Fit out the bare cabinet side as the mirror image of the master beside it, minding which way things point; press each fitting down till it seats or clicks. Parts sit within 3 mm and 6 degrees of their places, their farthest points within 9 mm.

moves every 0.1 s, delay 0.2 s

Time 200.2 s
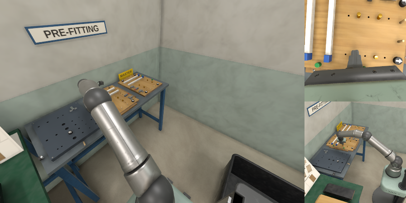C539 R407645426521591535587499451000e448568336

R500496500
hold
hold
B500499500
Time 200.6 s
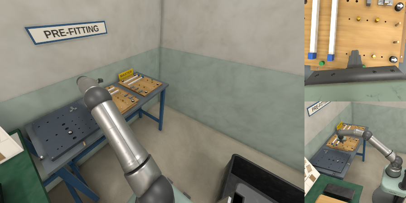C539 R407642426521591535587499451000e448567336

B500491500
B501476500
B501461500
B500451499
B500448499
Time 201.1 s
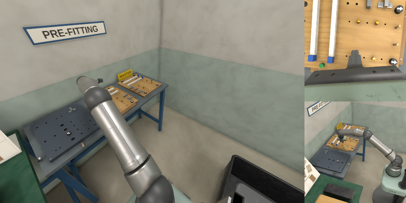C539 R407642426521591535587499451000e450567338

B500451499
B500461500
B500475500
B500490500
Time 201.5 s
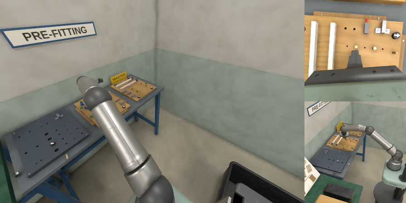C539 R407642426521591535587499451000e449567337

hold
hold
hold
R501500500
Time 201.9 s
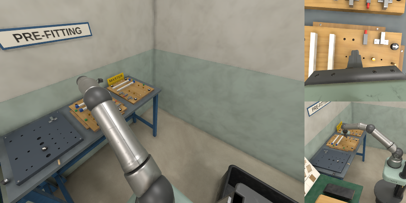C539 R407642426521591535587499451000e449567336

hold
hold
R500499500500500500523
R497495499500499500500
R492491496499496501500
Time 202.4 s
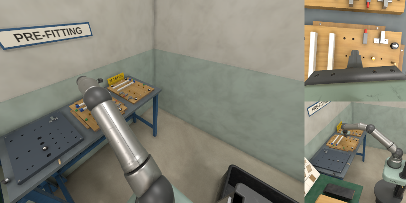C539 R407642426521591535587499451000e449567336

R478490488499489502500
R465490481498481502500
R455493476498476502500
R452497475499475503500
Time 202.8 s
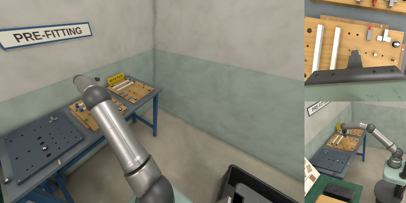C539 R400638422515592536592500462000e449565334

R450499474500475503500
R451500474501475503500
R452501475502474503500
R451501474503474503500
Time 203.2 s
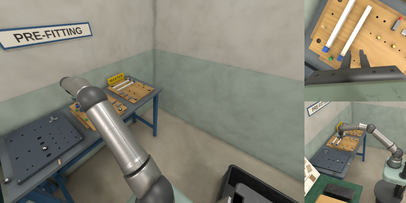C539 R379637411498593537600503499023e447563331

R451502474504475503500
R451503474505475503500
R451504475506475503500
R451505475507476503500
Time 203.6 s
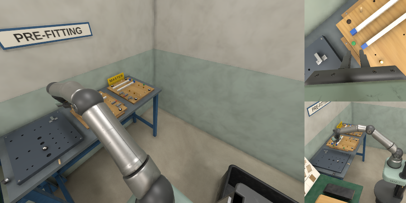C539 R358637400479590538593506537023e443564328

R453505475508477504500
R457507477508479503500
R467507483507484502500
R479508489505489502500
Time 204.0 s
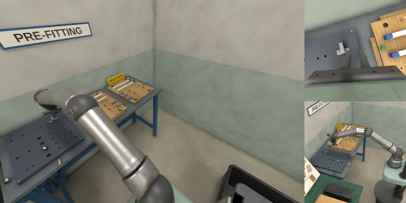C539 R335640388461584536570502571023e436571326

R489506494
R496505498
hold
R501500501500500500500
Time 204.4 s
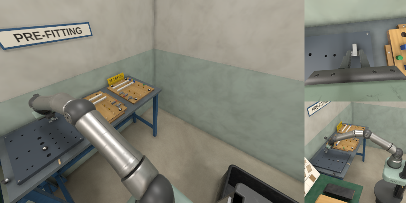C539 R328643385456582536563500578023e434574326

hold
hold
R499504501
R498508502
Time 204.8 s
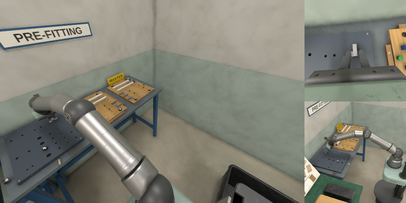C539 R329643385456582536563500578023e434574326

R497510502
R497509501
R498508501
R499505501
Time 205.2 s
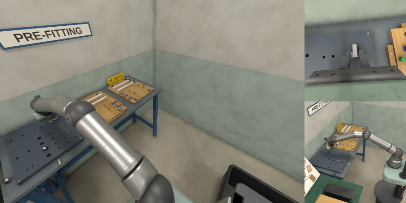C539 R327647386456582536563500578023e433577326

R499503501
R499502500
R500502500
R500501500500500500477
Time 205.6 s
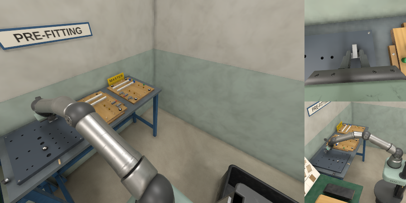C539 R327648386456582536563500578023e432578327

hold
hold
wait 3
R500492500
R502484502500502500500
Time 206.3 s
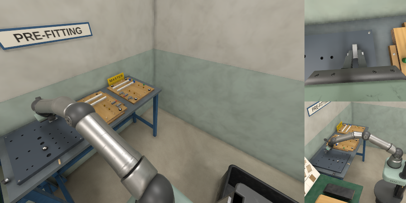C539 R327649386456582536563500578013e432579327

R514481509498508499500
R528484518495515498500
R540487527494522497500
R547492531493527496500
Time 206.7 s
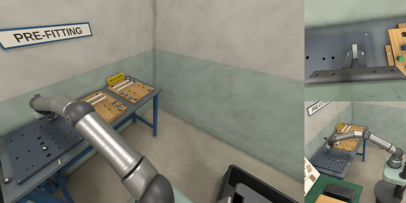C539 R329643388458583537567501574013e433576326

R549494532494529496500
R550495533496530496500
R550497533498530497500
R550498533499530497500
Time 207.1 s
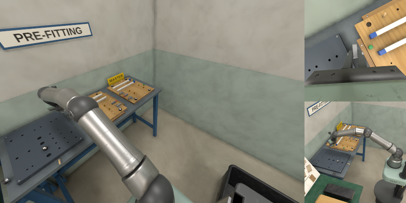C539 R352639402480589542592502538013e438572328

R550498533500530497500
R549499533502529497500
R550500533504529497500
R550501533505529498500
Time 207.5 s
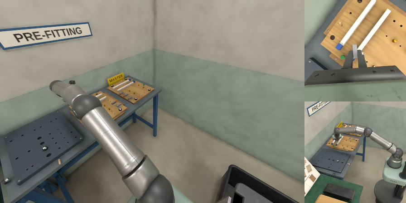C539 R371638415501590544600499499013e439573331

R549503532506528498500
R546504530507527497500
R536507523506520498500
R523509515505513499500
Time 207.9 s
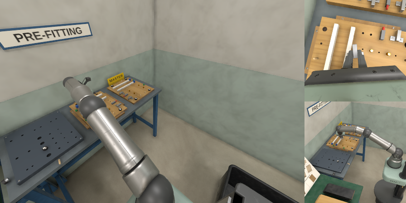C539 R396639431527585545587498452013e440582338

R512507508503507499500
R503506503
hold
hold
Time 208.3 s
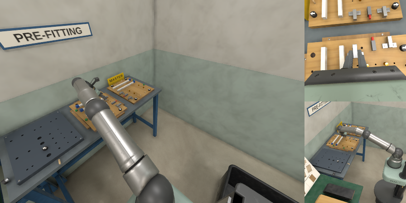C539 R405642437536582544577500437013e441587341

hold
R505503503
R511506507500500499500
R514507509501501499500
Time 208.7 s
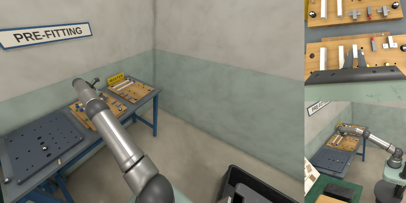C539 R405642437536582544578500437013e441587341

R512507508
R507506505
R503505502
R500504500
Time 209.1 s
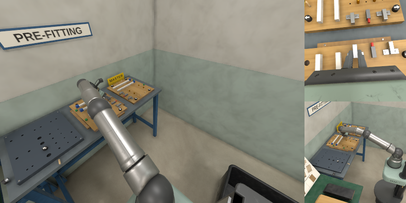C539 R410645440537581545577500436013e442586342

R500503500
R500503500
R500503500
R500503500
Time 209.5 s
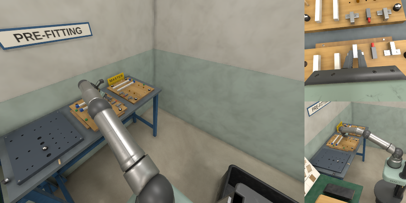C539 R410647440537581545577500436013e442587343

R500504499499500500500
hold
hold
R500500500
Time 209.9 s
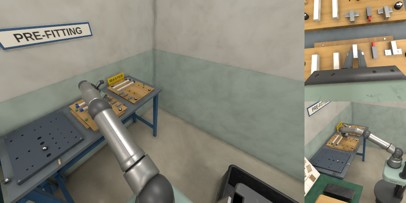C539 R410649440537582544577500436013e442587343

hold
hold
R500503499
R500507499499500500500
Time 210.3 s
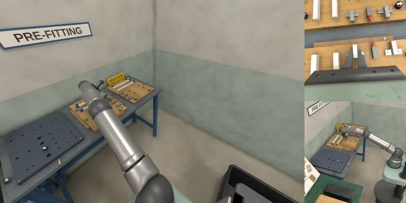C539 R410649440537582544577499436013e442588343

R501510499
R501514499498500499500
R501517498497500499500
R501521498
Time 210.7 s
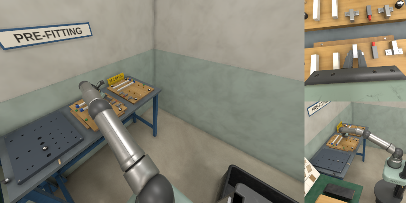C539 R410649441537582544577500436013e442588343

R501525498
R501527498
R501528498
hold
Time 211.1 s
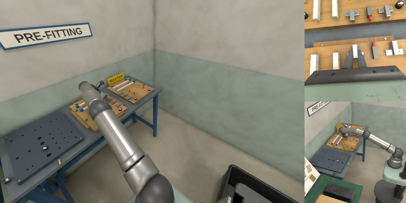C539 R410650441537581545577500437013e441589344

hold
R501516498497501500500
R500506499498501500500
R500502499499500500500
R500500500499500500510
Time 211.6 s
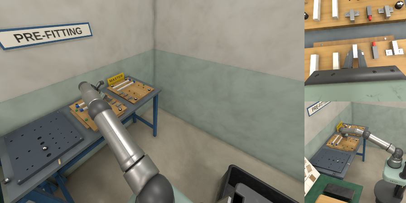C539 R410649441538581545577500437013e442588343

R500499500499500500507
hold
hold
R500499500
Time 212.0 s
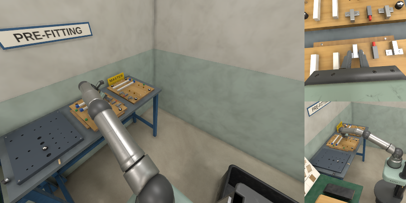C539 R410649441537581545577499437020e442588343

R500493500
R499487497
R492487485498500502500
R484490471496500503513
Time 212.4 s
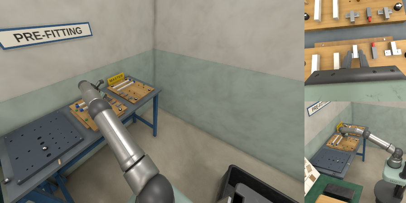C539 R410647440537581545577499437020e442588343

R477493457494500504500
R472496448492499505500
R470497445492499505500
R471498445492499505500
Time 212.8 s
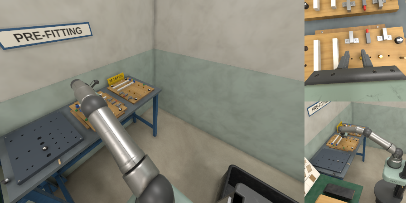C539 R401643423532587538578499437033e441575334

R470500444491499506500e495480477
R470500444491499506500e496483479
R470500444492499505500
R471499445492499505500
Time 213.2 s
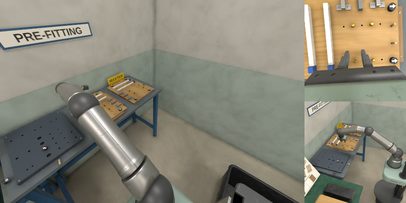C539 R387643398524593527579498439033e439566324

R470500445491499506500
R470501445491499506500
R470501445492499506500
R470500444492498506500
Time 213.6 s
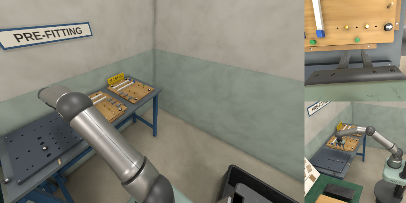C539 R374643374515598516580497440033e438561317

R471500444492498506500
R470501444492499505500
R470501444491499506500
R470502445491499506500
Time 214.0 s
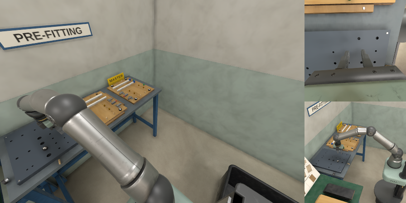C539 R361643349506600504582497443033e436559311

R471501445492499506500
R470502444492498506500
R470502445492498506500
R470503445492499506500
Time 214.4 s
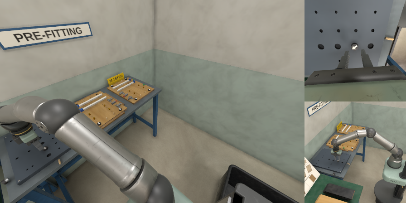C539 R348643324497600492583498445033e433560306

R472505447493499506500
R474504452493499506500
R480505464495499505500
R488506476497500503500
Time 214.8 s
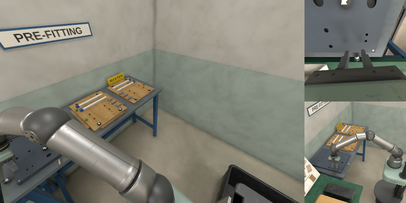C539 R335645302489598481584499446033e428563301

R494505488498500502500
R498504496
R500502500
hold
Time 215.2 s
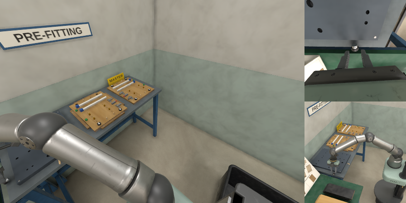C539 R331647295486597478585500447033e426565299

hold
R499505500
R499510499500499500500
R499512499
R500511499500499500500e496504497
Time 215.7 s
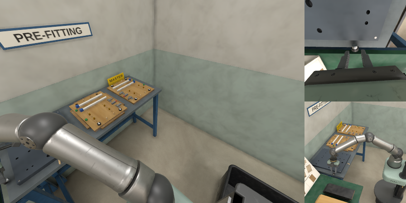C539 R331648295486596478585500447033e426565299

R500510499
R500508499
R500504500
R500502500
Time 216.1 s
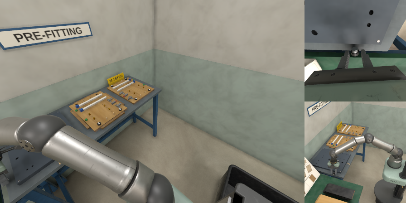C539 R331653294486596478586500448033e424567299

R500501500500500500467
hold
hold
hold
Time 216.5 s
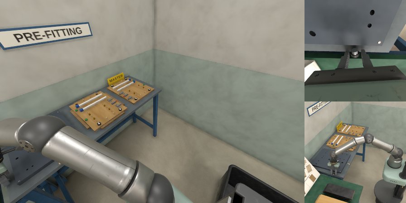C539 R331654294486596478586500448022e424568299

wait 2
R500495501
R503489502
R514482509
R525479517500499500500
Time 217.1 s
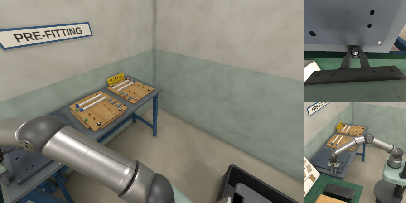C539 R331653294486596478586500448022e424567299

R535481525500498500500
R541488528500498500500
R541494528500498500500
R537499525500498499500
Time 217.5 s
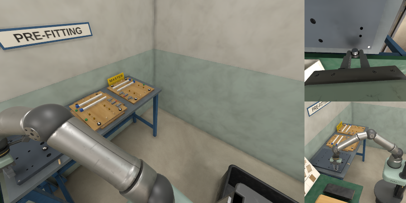C539 R343645303486596478586501450022e437554304

R526504518
R516506511500499500500
R508506506
R503504502
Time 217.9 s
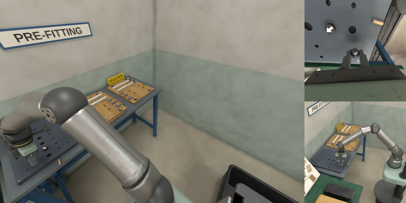C539 R357645311487596477587500451022e444549307

R500502500
hold
hold
R500503500
